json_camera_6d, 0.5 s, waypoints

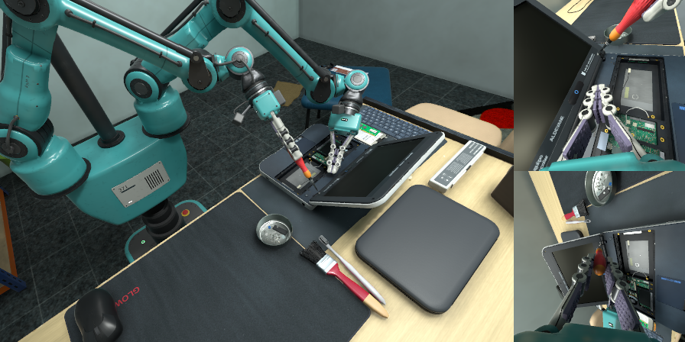R 95 -49 696, 54 84 12, -3 -12 99, 20. L 215 -8 772, -28 96 -9, -90 -23 36, 0. Camera 620, -11 -69 -71
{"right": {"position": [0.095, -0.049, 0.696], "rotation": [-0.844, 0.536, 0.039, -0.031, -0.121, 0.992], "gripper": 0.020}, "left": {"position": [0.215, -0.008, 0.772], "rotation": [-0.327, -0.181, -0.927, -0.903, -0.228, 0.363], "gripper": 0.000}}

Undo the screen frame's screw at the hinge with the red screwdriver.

{"right": {"position": [0.095, -0.048, 0.694], "rotation": [-0.287, 0.048, 0.957, 0.793, -0.548, 0.266], "gripper": 0.000}, "left": {"position": [0.215, -0.007, 0.774], "rotation": [-0.328, -0.175, -0.928, -0.903, -0.230, 0.362], "gripper": 0.000}}
